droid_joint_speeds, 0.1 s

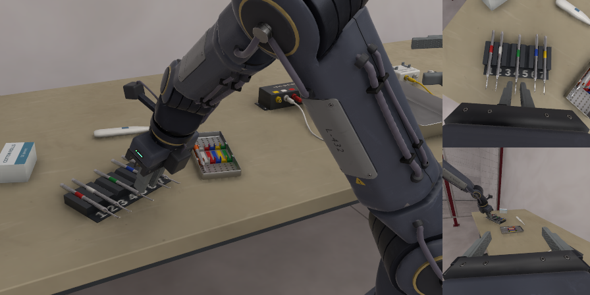R joints 0 -5 -1 135 91 50 31, 382 -57 1091, 50 85 -13, 85 -46 25, 110. L joints 68 14 48 112 122 -33 44, 437 448 902, 39 23 -89, 50 -87 0, 16. Torso joints 444. Camera -274 605 1349, 82 -34 -46, -37 -93 3

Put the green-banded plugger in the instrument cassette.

[0.00, 0.00, 0.00, 0.00, 0.00, -0.01, 0.00, 0.00, -0.16, 0.17, -0.20, 0.08, -0.40, 0.12, 0.34, 0.85, -0.001]
